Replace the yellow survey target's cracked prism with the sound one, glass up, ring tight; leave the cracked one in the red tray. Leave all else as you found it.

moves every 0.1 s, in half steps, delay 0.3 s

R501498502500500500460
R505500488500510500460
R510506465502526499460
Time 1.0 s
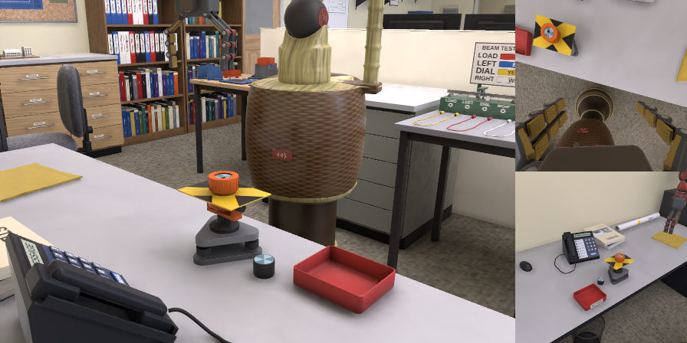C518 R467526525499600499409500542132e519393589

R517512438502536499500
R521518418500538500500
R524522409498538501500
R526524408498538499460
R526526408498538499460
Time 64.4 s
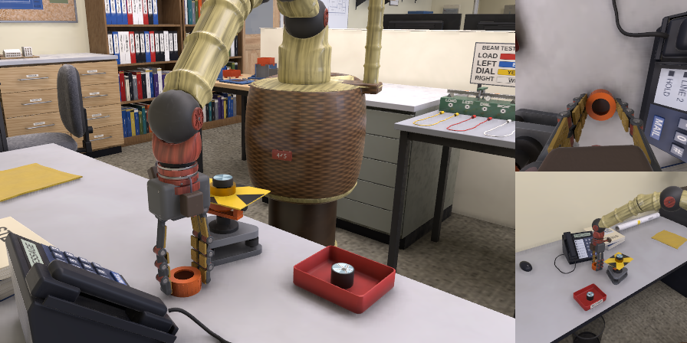C518 R470604426500600500424500435056e500478510

R499454502500496500500
R500434506499492498500
R500408508499490498500
R504392513500490500500
R509386522500490500500
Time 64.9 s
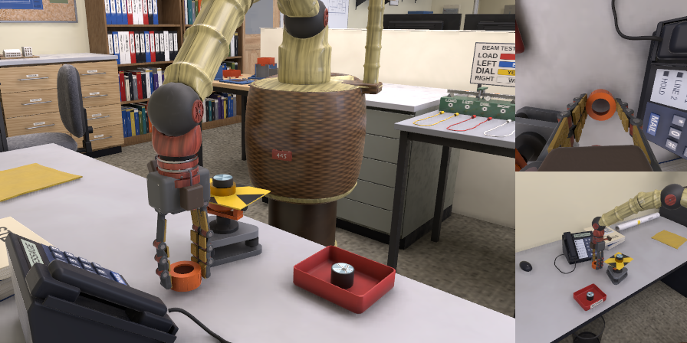C518 R470600426500600500425500434056e500474510

R514390533502488499500
R519398549502488499500
R526410563502490499500
R533428580502490499500
R538446591502490499500
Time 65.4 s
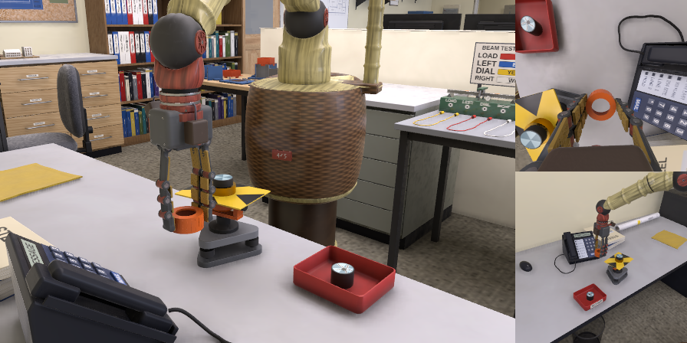C518 R472574430500600499432499427056e503452518

R540476597504490499500
R538502591504490499500
R527526567501490498500
R514534538501490498500
R505524517
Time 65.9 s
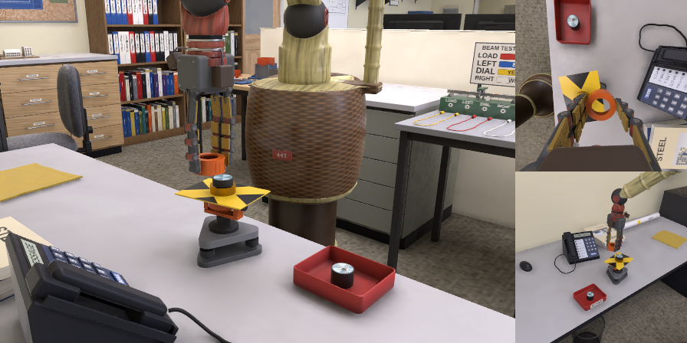C518 R480558451499600499439499421056e509428534

hold
hold
hold
hold
hold
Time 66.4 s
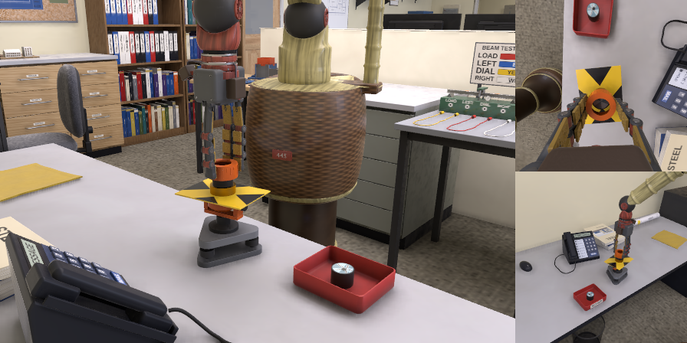C518 R484564460501600500444500417056e510427536

R499500502
R499502502
R499504502
R499506502
R499506504
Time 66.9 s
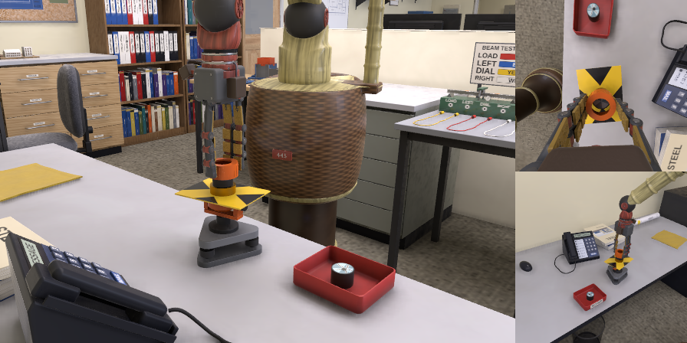C518 R484564460500600500444500417056e510427536

R499506504
R499506502500494500500
R499506502500484500500
R499504502498470501500
R501502502498458501500
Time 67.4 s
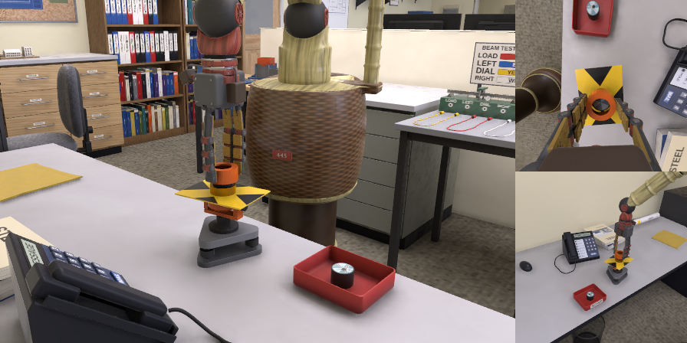C518 R484566460500600500444500417056e510428536

R501500504500446500500
R499498504500436500500
R499498502499430498500
R499500502499428498500
R499500502500428500500
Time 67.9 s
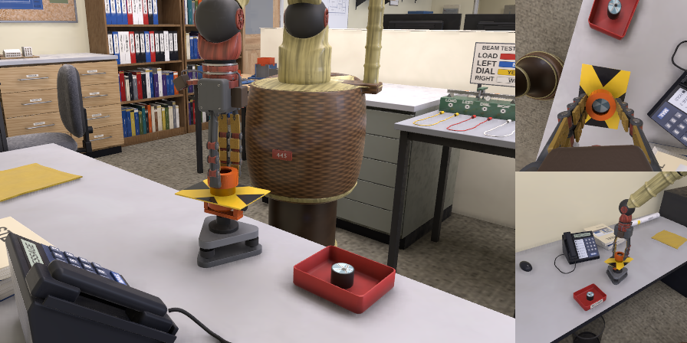C518 R484568460500600500473500404056e510429535

R499498502500428500500
R501496502500428500500
R501496502498428499500
R501496504498432499500
R499498504500440500500
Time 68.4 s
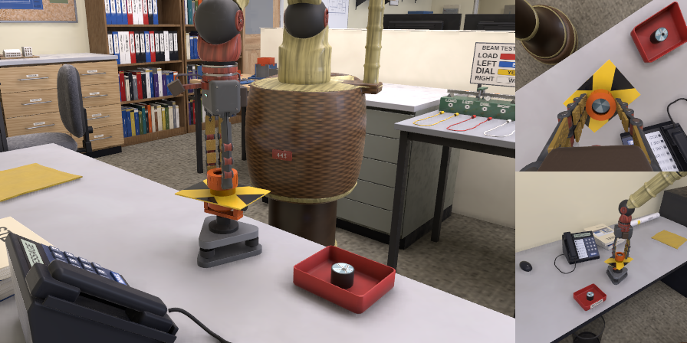C518 R484569460500600500538500408056e510429535

R499500502500456500500
R499502502500476500500
R499500502500490500500
hold
R499500502
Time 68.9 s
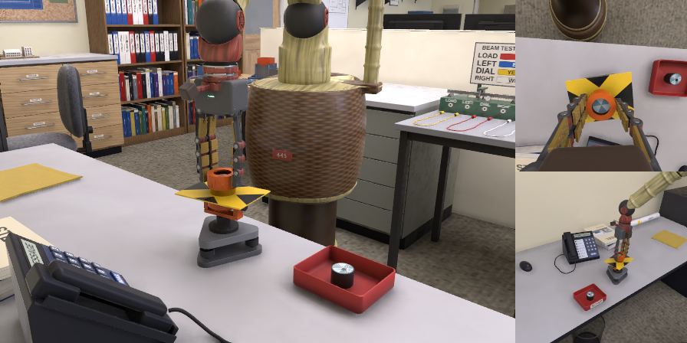C518 R484569460500600500582500443056e510429535

hold
hold
R499500502500542500500
R499500502500590500500
R499500502500610500500
R499500502500612500500
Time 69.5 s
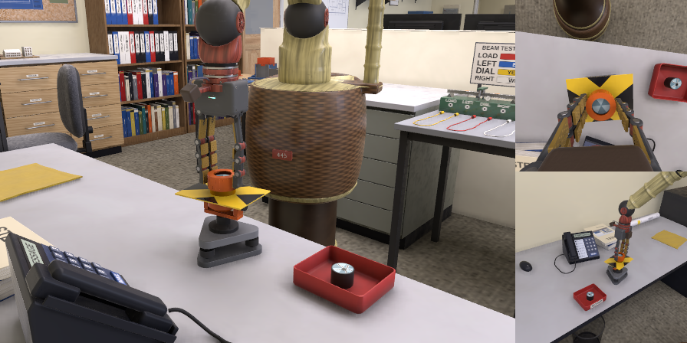C518 R484570460500600500582500443056e510430534

R499500502501614502500
R499500502501614502500
R499500502500614500500
R499500502500614500500
R499500502500614500500
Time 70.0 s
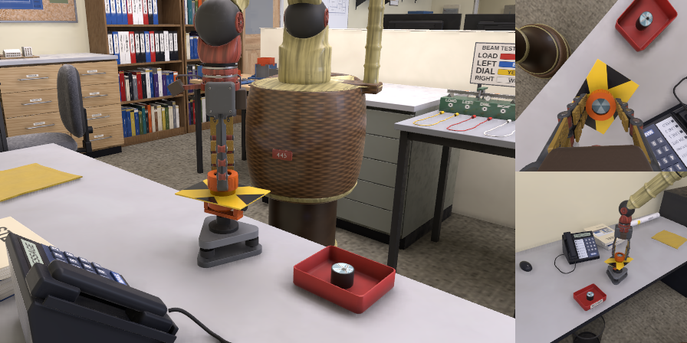C518 R484570460500600500496500400056e510430534

R499500502500614500500
R499500504502614499500
R499500504502614499500
R499500504502614499500
R499500504500614500500
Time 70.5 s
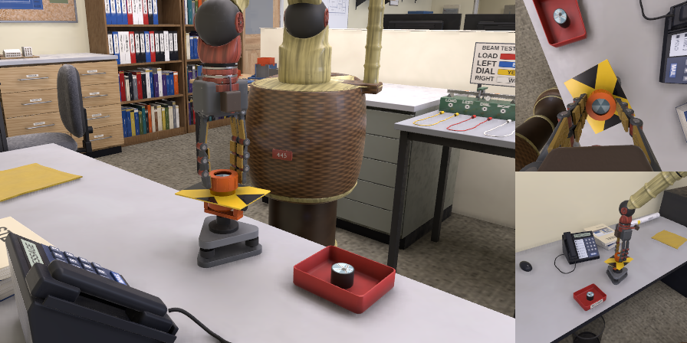C518 R484570460500600499412500453056e510430534

R499500504500614500500
R501500502500614500500
R501500502501614502500
R501500502502614501500
R501500502502614501500
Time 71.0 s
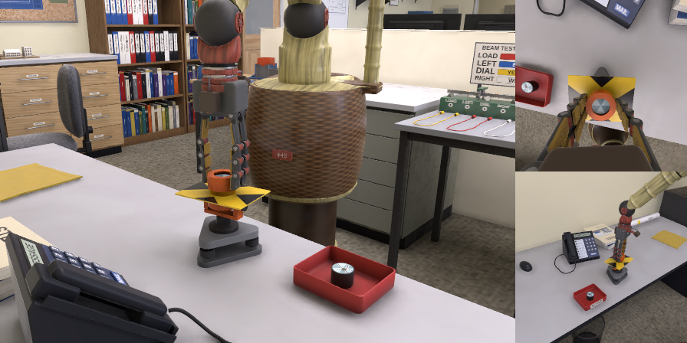C518 R484570460500600499415501553056e510430534

R499500502502614501500
R499500502502612501500
R501500502502612501500
R501500502502614501500
R501500502502614501500
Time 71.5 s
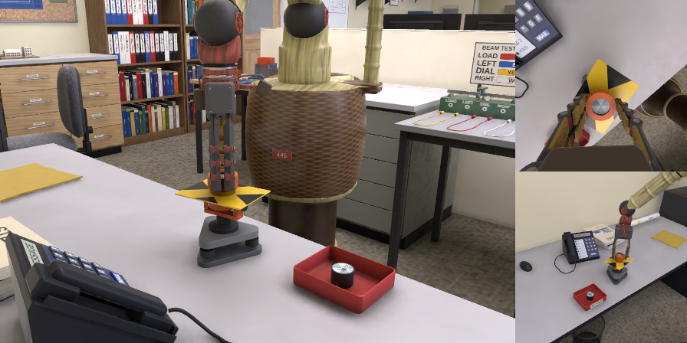C518 R484570460501600499503501600056e510430534

R499500502502614499500
R499500502502614499500
R499500502500614500500
R499500502500606500500
R499500502500568500500
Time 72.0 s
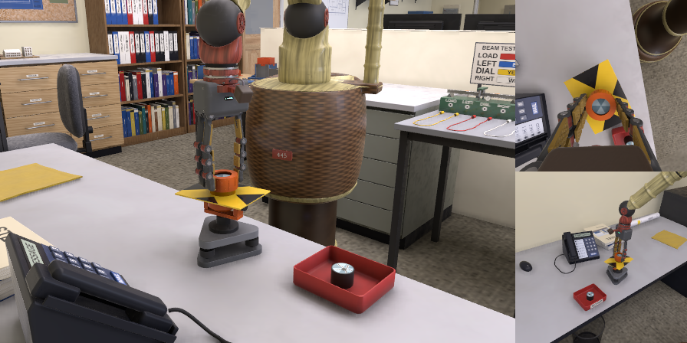C518 R484570460500600500588501548056e510430534

R499500502500526500500
hold
hold
R499496502
hold
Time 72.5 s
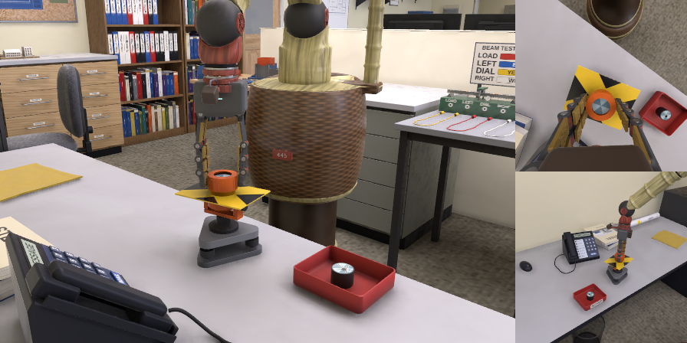C518 R484570460500600500599500489056e510430534

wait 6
R499496502500500500510
R499496502500500500509
hold
hold
hold
hold
hold
R501498504500472500500
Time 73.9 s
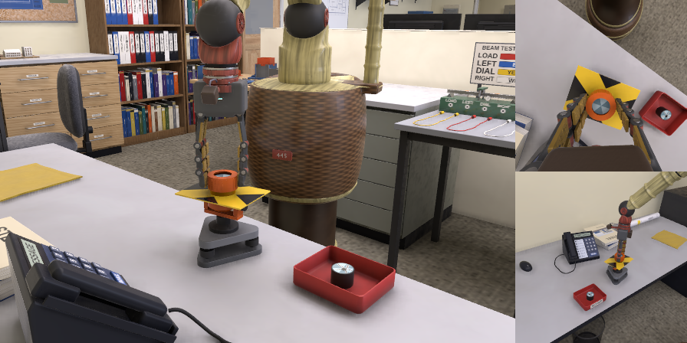C518 R484570460500600500599500489059e510430534

R499500504499426498500
R499500502499396498500
R499498502499390498500
R499498502500388500500
R499496504500388500500
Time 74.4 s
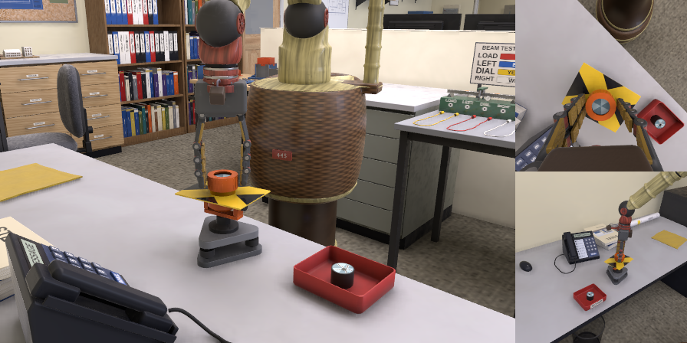C518 R485570460500600500599500514065e510430534

R499496504499388498500
R499496504499388498500
R497498503499388498500
R499496502499388498500
R499496502499388498500
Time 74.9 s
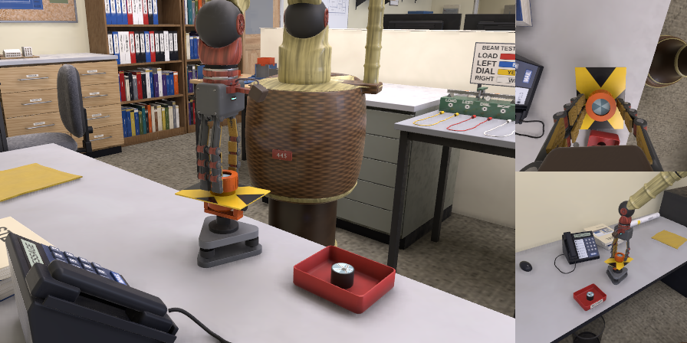C518 R484570460500600500538500592065e510430534

R499496502498388501500
R499498502498388501500
R499496502500388500500
R499496502499390498500
R498496501499390498500
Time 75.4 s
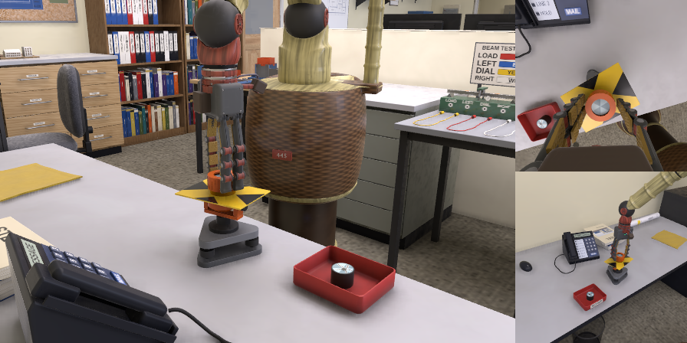C518 R484570460500600500439500580065e510430534

R499498502500388500500
R501496502500388500500
R501496502499388498500
R499496502499388498500
R499498502498388501500
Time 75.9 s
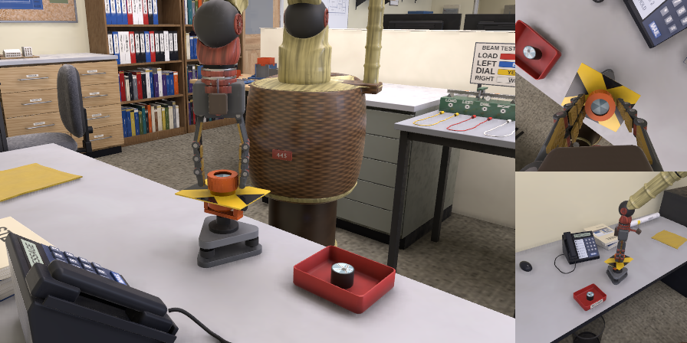C518 R484570460500600500401500488065e510430534

R501498502498388501500
R501496502499418498500
R499496502499462498500
hold
hold
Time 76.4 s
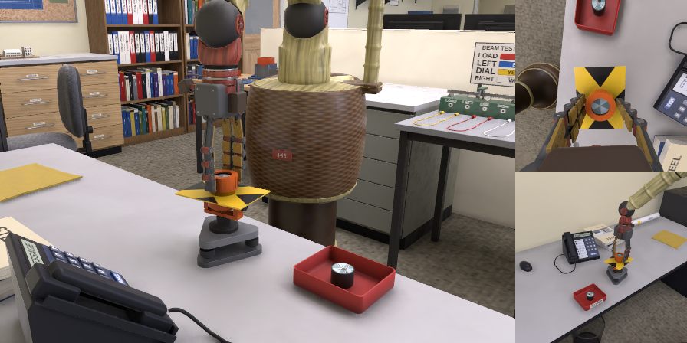C518 R484571460500600500460500408065e510430534

R501496504500502500488
hold
hold
hold
hold
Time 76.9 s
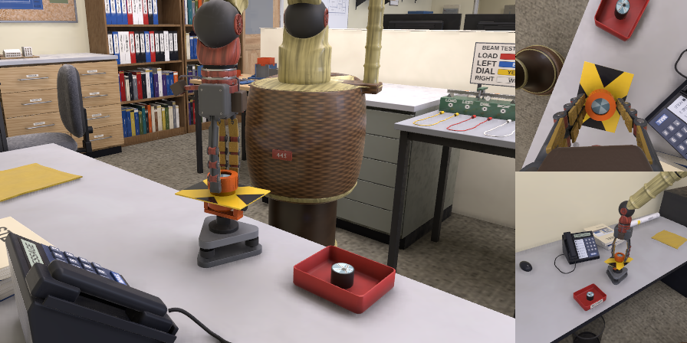C518 R484570460500600500476500403065e510430534

hold
hold
hold
R499496502500500500494
R499496502500528500500
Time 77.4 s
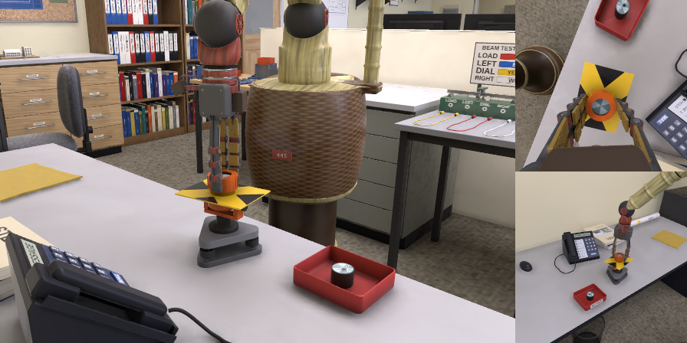C518 R484570460500600500476500403057e510430534

R499496502501574502500
R499496502501602502500
R499496502501610502500
R499496502500612500500
R499496502498612501500
R499496502499612502500
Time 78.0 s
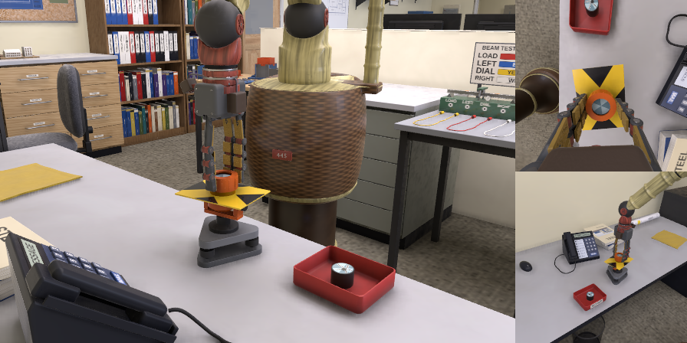C518 R484570460500600500436500423056e510430534

R499496502501612502500
R499496504501612502500
R499496504499612502500
R499496504501612502500
R499496504501612502500
